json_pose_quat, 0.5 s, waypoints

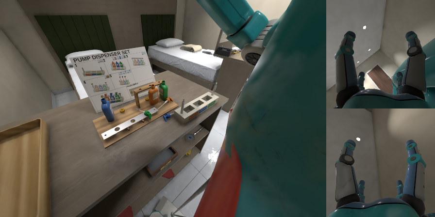R 502 -361 1419, 77 30 56, -40 91 6, 126, tips 0 -73 123, 72 0 123, 0 72 123, -72 0 123. L 229 105 1492, -71 -41 57, -59 79 -17, 126, tips 0 73 123, 73 0 123, 0 -73 123, -73 0 123. Base. Head -52 41. Camera 128 -66 1212, 46 -59 -66, -78 -62 0
{"right": {"position": [0.502, -0.361, 1.419], "rotation": [0.861, -0.070, 0.465, 0.196], "gripper": 0.126, "thumb": [0.000, -0.073, 0.123], "index": [0.072, 0.000, 0.123], "middle": [0.000, 0.072, 0.123], "ring": [-0.072, 0.000, 0.123]}, "left": {"position": [0.229, 0.105, 1.492], "rotation": [0.827, 0.071, -0.459, 0.318], "gripper": 0.126, "thumb": [0.000, 0.073, 0.123], "index": [0.073, 0.000, 0.123], "middle": [0.000, -0.073, 0.123], "ring": [-0.073, 0.000, 0.123]}, "base": [0.000, 0.000, 0.000], "head": [-0.902, 0.722]}

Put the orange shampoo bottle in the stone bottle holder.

{"right": {"position": [0.557, -0.345, 1.185], "rotation": [0.539, 0.302, 0.705, 0.348]}, "head": [-0.900, 0.721]}
